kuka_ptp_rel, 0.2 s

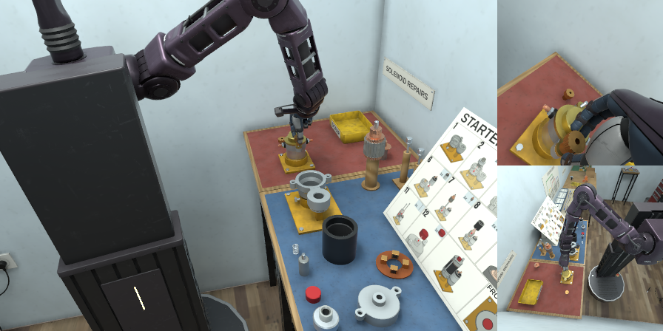R joints 34 136 -116 115 50 28 34, 74 -501 116, 0 0 -100, 99 -15 0, 25, tips 12 21 104, 20 58 105, 6 58 105, -9 33 56, -18 33 50. Torso joints 712. Base. Camera -776 -179 645, 81 -16 -56, -27 -96 -11

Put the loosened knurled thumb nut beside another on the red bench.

PTP_REL {A1 0.05, A2 0.16, A3 -0.13, A4 0.13, A5 0.03, A6 0.05, A7 -0.18}
GRIP(24.8)
